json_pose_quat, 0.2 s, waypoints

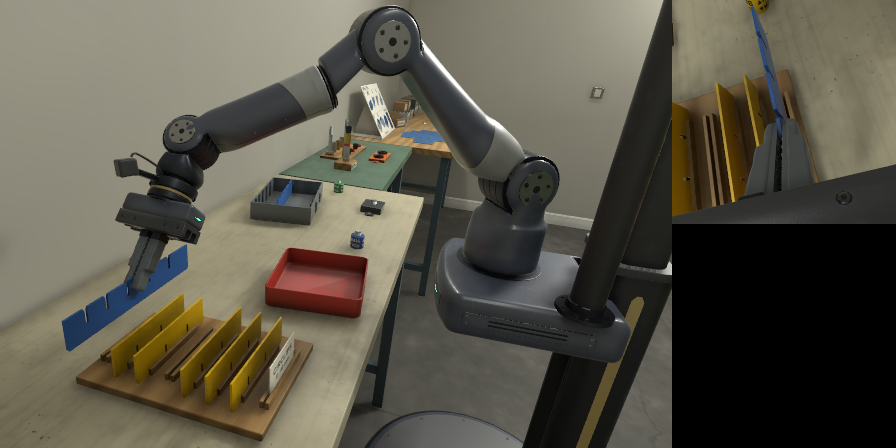R 604 388 100, 5 64 -77, 100 -7 1, 2. Base. Camera 231 855 421, 18 -91 -37, -97 -23 8
{"arm": {"position": [0.604, 0.388, 0.100], "rotation": [0.228, -0.685, -0.644, -0.254], "gripper": 0.002}, "base": [0.000, 0.000, 0.000]}

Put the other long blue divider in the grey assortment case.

{"arm": {"position": [0.601, 0.338, 0.124], "rotation": [0.227, -0.690, -0.643, -0.242], "gripper": 0.000}}
